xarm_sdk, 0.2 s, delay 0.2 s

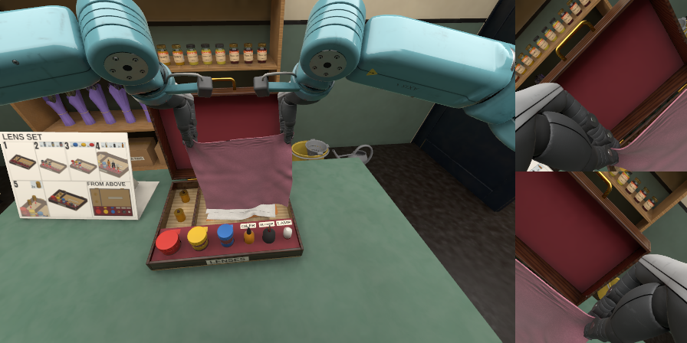R 506 -104 359, 1 0 -100, 100 0 1, 0, tips 13 39 125, 19 51 126, 4 49 124. L 506 108 360, 0 0 -100, -100 0 0, 0, tips 15 -41 125, 23 -47 125, 5 -47 126. Base. Head -5 42. Camera 131 -7 595, 74 -6 -67, -9 -100 0
right.set_servo_cartesian([506.0, -103.8, 359.2, 179.7, 0.0, 90.2])
right.set_gripper_position(0)
right.move_thumb(13.2, 39.0, 125.4)
right.move_index(18.8, 50.6, 125.6)
right.move_middle(3.7, 49.0, 124.4)
left.set_servo_cartesian([505.8, 107.6, 360.3, 180.0, 0.1, -89.9])
left.set_gripper_position(0)
left.move_thumb(15.0, -40.7, 124.7)
left.move_index(23.2, -47.1, 124.6)
left.move_middle(4.8, -46.8, 125.6)
base.move(0.0, 0.0, 0.0)
head.move(-4.9, 42.0)

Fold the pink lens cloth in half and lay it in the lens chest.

right.set_servo_cartesian([511.4, -99.3, 325.0, 179.7, -0.1, 90.4])
right.move_thumb(16.8, 62.0, 115.8)
right.move_index(19.6, 34.1, 118.6)
right.move_middle(4.3, 44.4, 122.1)
left.set_servo_cartesian([510.0, 112.1, 326.6, 180.0, 0.2, -89.6])
left.move_thumb(17.0, -60.7, 116.7)
left.move_index(19.7, -35.4, 119.7)
left.move_middle(4.7, -40.6, 122.3)
base.move(-0.1, 0.2, 0.0)
head.move(-4.8, 42.0)
